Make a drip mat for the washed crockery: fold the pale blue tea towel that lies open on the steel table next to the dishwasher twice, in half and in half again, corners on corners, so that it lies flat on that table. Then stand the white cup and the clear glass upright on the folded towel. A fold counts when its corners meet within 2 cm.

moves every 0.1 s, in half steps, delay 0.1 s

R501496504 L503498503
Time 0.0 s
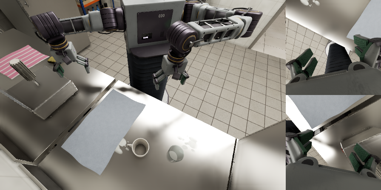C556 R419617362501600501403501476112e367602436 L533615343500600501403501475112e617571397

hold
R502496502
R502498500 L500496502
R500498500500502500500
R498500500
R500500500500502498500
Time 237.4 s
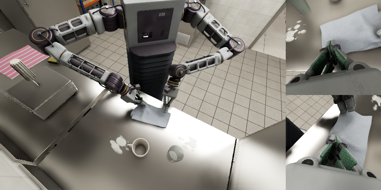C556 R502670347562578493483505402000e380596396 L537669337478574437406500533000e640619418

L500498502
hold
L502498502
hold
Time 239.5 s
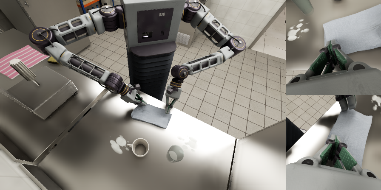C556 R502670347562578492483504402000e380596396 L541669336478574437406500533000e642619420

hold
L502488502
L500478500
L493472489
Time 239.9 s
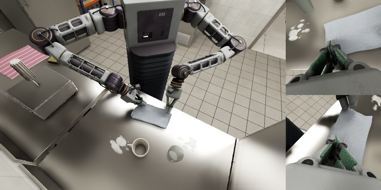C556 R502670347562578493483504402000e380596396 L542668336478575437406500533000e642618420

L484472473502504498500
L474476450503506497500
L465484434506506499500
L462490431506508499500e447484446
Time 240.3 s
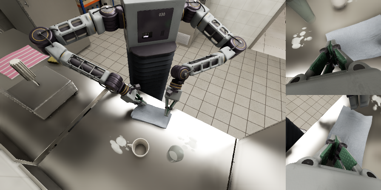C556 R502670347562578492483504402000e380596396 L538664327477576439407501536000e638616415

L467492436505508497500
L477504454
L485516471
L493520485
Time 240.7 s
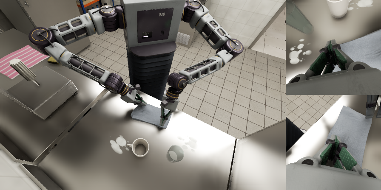C556 R502670347562578493483505402000e380596396 L531664315476579443408501539000e628614405

R503500505 L496516491
L497512495
L499508496
L497504497
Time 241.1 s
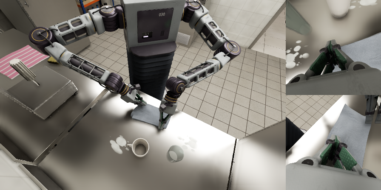C556 R502670347562578492483504402000e380596396 L530668312476579443408501539000e625616404

R503502503 L497500495
L496496493
L496496493
L499492494
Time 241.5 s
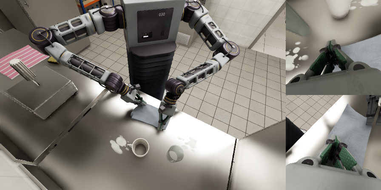C556 R502670347562578492483504402000e380596396 L529669310476578443408501539000e624616403

L499488496
L500478498
L500472500
L500470500
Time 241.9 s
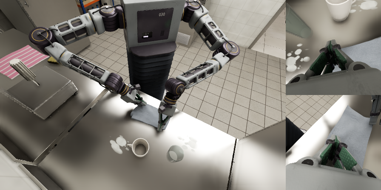C556 R502670347562578493483505402000e380596396 L528666309476578443408501539000e623615402

L502478502
L500486502
hold
hold
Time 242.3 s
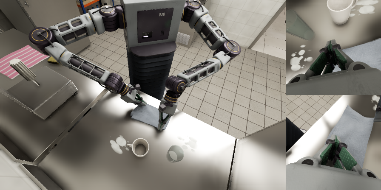C556 R502670347562578493483504402000e380596396 L528662309476578443408501539000e623614402

hold
L497494505500510502500
L490490508500520502500e506490501
L484486512500532502500e508486500
L477484515500540502500
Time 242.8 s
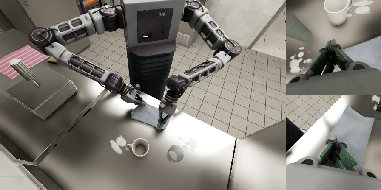C556 R502670347562578493483505402000e380596396 L527661310471578445411500546000e624613402

L475482518499544504500
L475482518499544504500
L475484518501546504500
L474486520501546504500
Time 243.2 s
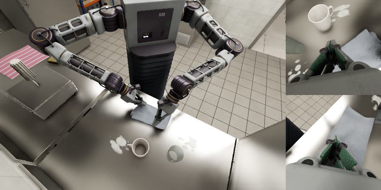C556 R502670347562578493483504402000e380596396 L521659313454578457430498571000e625611402

L477492524499546504500
L477500526499546504500
L477500526498546502500
L477502526498546502500
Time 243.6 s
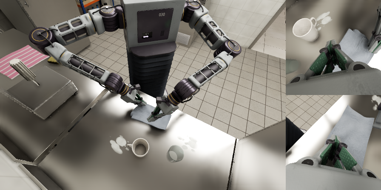C556 R502670347562578493483504402000e380596396 L516657317440576475458496591000e623614402

L477502526497546505500e471512488
L479502527499544504500
L479500527498544502500
L478502528498546502500
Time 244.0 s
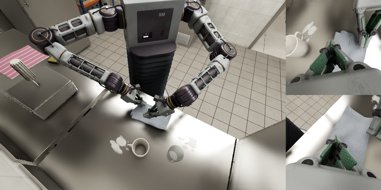C556 R502670347562578493483505402000e380596396 L511658323433574496491496599000e617616399

L478502528498546502500
L479502525498546502500
L479502525498544502500
L479502527499544504500
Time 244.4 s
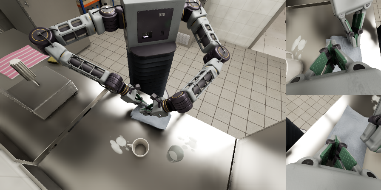C556 R502670347562578493483505402000e380596396 L506659328434573519525497597000e607618395

L478504528499540504500
L478510528498536502500
L477518526498526500500e452496488
L477524526498518500500e463500492
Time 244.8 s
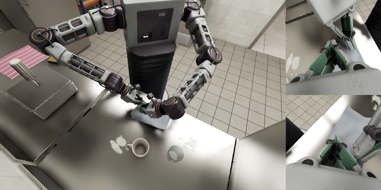C556 R502670347562578493483505402000e380596396 L500661333441571538553499585000e595618392

L482522520500512500500
R503500505 L487516515500508500500
L494506510
hold
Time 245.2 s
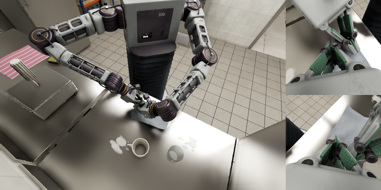C556 R502670347562578493483505402000e380596396 L496666337445571544561499579000e590619392

R502500502500500500500
hold
R502502502
L501504506
L501510506
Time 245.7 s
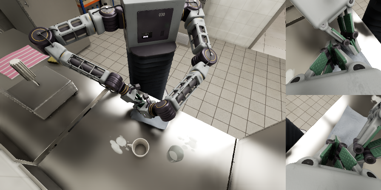C556 R502670348563578492482504402000e380596396 L496666337445571544562500579000e590619392

L501512506
L501508504
L500504502
L500502502
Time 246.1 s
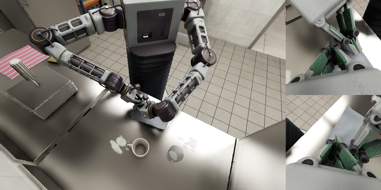C556 R502670347563578492482504402000e380596396 L496668338445571544562499579000e589620392

R503500503 L502502502
L502502502
L502504502
hold
R503502503
hold
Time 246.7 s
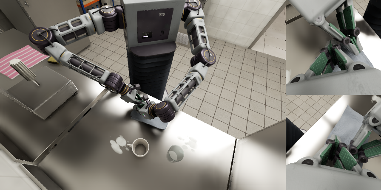C556 R502670348562578492482504402000e380596396 L496669337445571544562499579000e589620392

hold
R503496503498500500500
R503496503496500501500
R504496507484500504500
R505494513472500504500 L501502504
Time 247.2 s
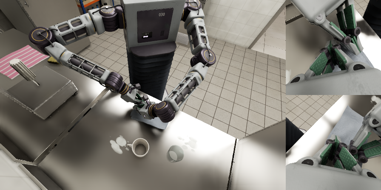C556 R502669348562578490482502402000e380596396 L496669337445571544562499579000e589620392

R507492515468500505500
R507492515468500505500
R507494513468500505500 L502502502
R505494511472500504500
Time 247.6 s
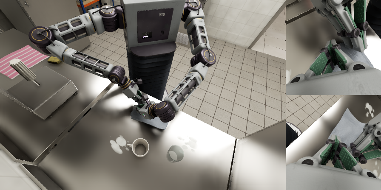C556 R503669350559576473483479404000e378596399 L496669337445571544562499579000e589620392

R504494507478500503500
R503494503
hold
hold
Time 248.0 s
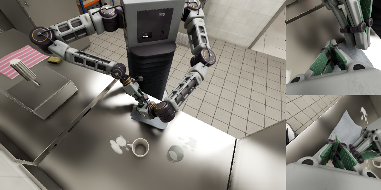C556 R503668351558573463484467407000e378598400 L496669337445571544562499579000e589620392

hold
R501500504
R501500506
R500500508
R500500508
R501502506
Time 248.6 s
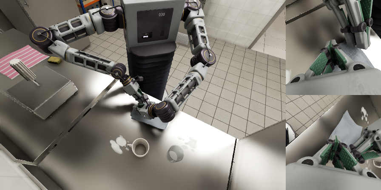C556 R503668352558573463484467407000e377598400 L496669337445571544562499579000e589620392

R503502503
R502502502
R500504502
R500504502
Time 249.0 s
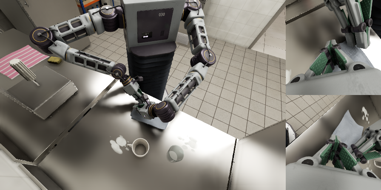C556 R503669353558573463484467407000e378598400 L496669337445571544562499579000e589620392

R500504502
R500498502
hold
R502498502
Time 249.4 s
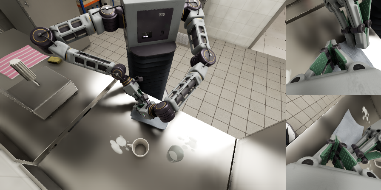C556 R503670353558573463484466407000e377598400 L496669337445571544562499579000e589620392

hold
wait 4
R500500498
R499500496
R497498495
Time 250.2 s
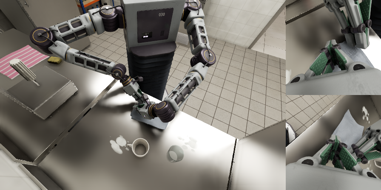C556 R503670352558573463484467407000e378598400 L496669337445571544562499579000e589620392

R496498493
R496498491
R498498492
R499500494
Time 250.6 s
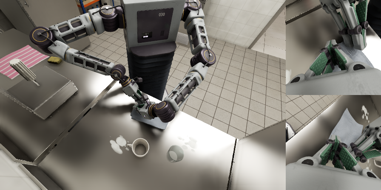C556 R502670351558573464484467407000e377598401 L496669337445571544562499579000e589620392

R499500496
R499498496
hold
hold
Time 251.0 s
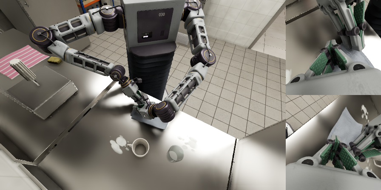C556 R502670350558573464484467407000e377598401 L496669337445571544562500579000e589620392

hold
hold
R500500498506500501500
R499500496518500498500
R501500494524500497500
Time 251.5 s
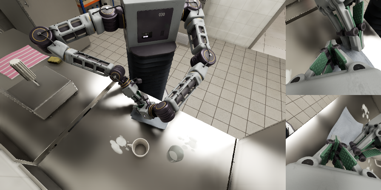C556 R501670349558574467484471406000e377597400 L496669337445571544562500579000e589620392

R501502494526500496500
R499502494526500496500
R499502494526500496500
R501502494526500496500
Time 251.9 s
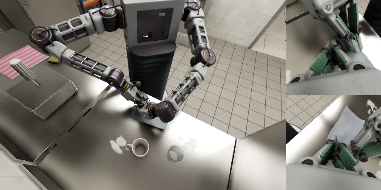C556 R501670348561577481483490402000e378597399 L496669337445571544562500579000e589620392

R501502496526500496500
R500502498516500498500
hold
hold
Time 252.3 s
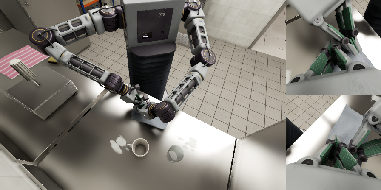C556 R501670347562578492482504402000e380597396 L496669337445571544562500579000e589620392

L501494504
L501492504
L499484504
R502500502 L495478503
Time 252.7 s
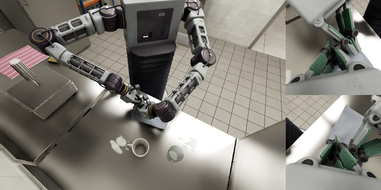C556 R501670347562578492482504402000e380597396 L496669337445571544562499579000e589620392

L482478504
R500502502502500500500 L470482505500502502500
L464492504
L468500503
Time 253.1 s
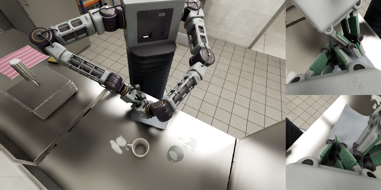C556 R501670347562578492482504402000e380596397 L491666337445571544562500579000e586619391

L482504502
L494506501
R503502503
L500500502
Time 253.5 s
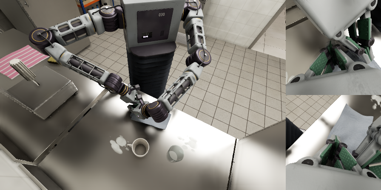C556 R501670347562578492482505402000e380597396 L488667337445571544562500578000e582619391

hold
hold
hold
L503498503
L503502503
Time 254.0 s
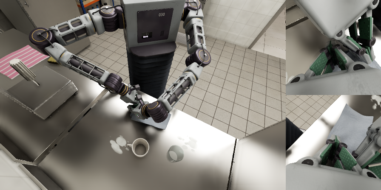C556 R501670347562578492482505402000e380597396 L487668337445571544562500578000e581619391

L500504502
L500504502
L503504503
L503504503
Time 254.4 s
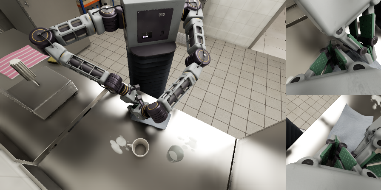C556 R501670347562578492482505402000e380597396 L487669337445571544562500578000e581620391

L502504502
L501496504
L501496504
hold
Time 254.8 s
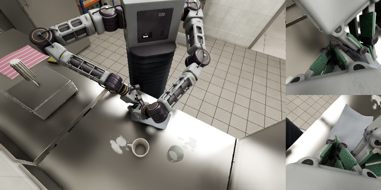C556 R501670347562578492482505402000e380597396 L488669337445571544562500578000e581620391

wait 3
L502498502
hold
hold
L500498500
L500498498
L497498497
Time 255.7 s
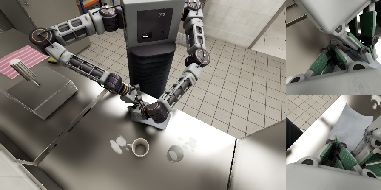C556 R501670347562578492482505402000e380597396 L488670336445571544562500578000e580620391

L495498497
L495498495
L497498495
L497498497
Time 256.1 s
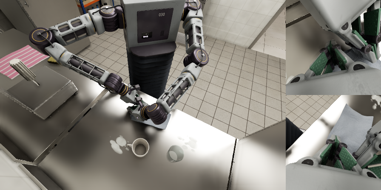C556 R501670347562578492482505402000e380597396 L487669335445571544562500578000e578619391

R503502503 L498498498
hold
hold
hold
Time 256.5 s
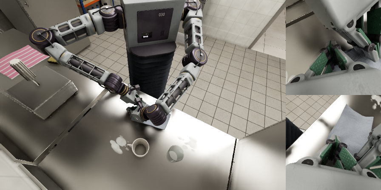C556 R501670347562578492482504402000e380597396 L486670334445571544562499578000e576619391

R503496503500500500500
R501492506
R501482514498500500500
R501472520494500499500
R499468523492500500500
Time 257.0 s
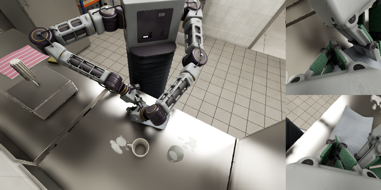C556 R501668347562578492482504402000e379596397 L486670334445571544562500578000e576619391

R501474522
R501484514498500500500
hold
hold
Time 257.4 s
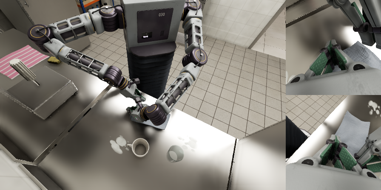C556 R501663351562578489482500402000e377595401 L486670334445571544562500578000e576619391

hold
R505506493494498501500e505514493 Le496508499
R507516486490498502500
R507520486
R506512488494500501500
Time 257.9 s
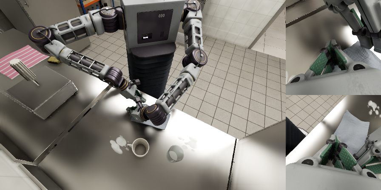C556 R501666350561578487483497402000e378597400 L486670334445571544562500578000e577620391

R503508495
hold
hold
hold
R500502502
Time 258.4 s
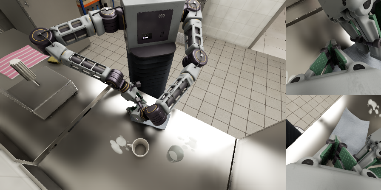C556 R502668348561578485483494402000e379598398 L486670334445571544562500578000e577620391

R500506502
R503508503
R503508503
R502506502
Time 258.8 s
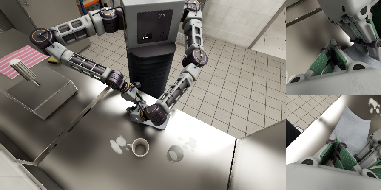C556 R502669348561578485483494402000e379598398 L486670334445571544562500578000e577620391

R500506502
hold
R500504502
hold
hold
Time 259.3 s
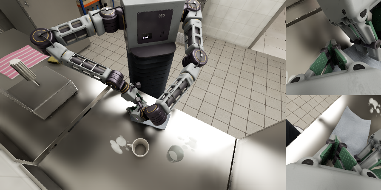C556 R502670348561578485483494402000e379598398 L486670334445571544562500578000e576620391

L501490504
L501480504
R500502502 L507468503500494502500
L515460501500488502500
L535456490500476500500
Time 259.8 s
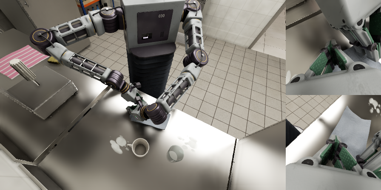C556 R502670348561578485483494402000e379598398 L486666334444571543561500579000e579619390

R503502503 L553454482500466500500
L565458479500458500500e595498513
L563462482502456500500
L555472490502456500500
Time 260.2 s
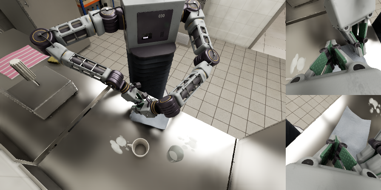C556 R502670348561578485483494402000e379598398 L496658330436571528540500592000e597620393

L547488498500456500500
L544496502500454500500
R500502502 L544498506502454500500
L543498507502456498500e565492533
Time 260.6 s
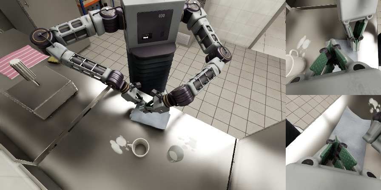C556 R502670348561578485483494402000e379598398 L507654329430572505507499600000e615621400

L543500507500454498500e560486531
L542500505500454500500
R500504502 L543500507502454500500
L543498507502456500500
